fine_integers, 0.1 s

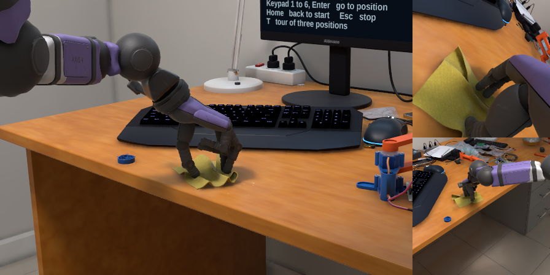R 469 126 15, -1 -7 -100, 94 -34 2, 42, tips 16 23 121, 23 81 123, 6 77 122, -8 29 70, -16 31 60. Camera -297 -702 368, 65 71 -26, 73 -68 -3
46906,12596,1480,25275,17673,-759,4152,1565,2253,12090,2323,8084,12339,636,7727,12233,-809,2884,6964,-1630,3078,6031

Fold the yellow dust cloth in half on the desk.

46847,12538,1372,25277,17682,-819,4373,1524,1937,12177,2327,8022,12346,636,7650,12294,-807,2982,6933,-1636,3087,6367
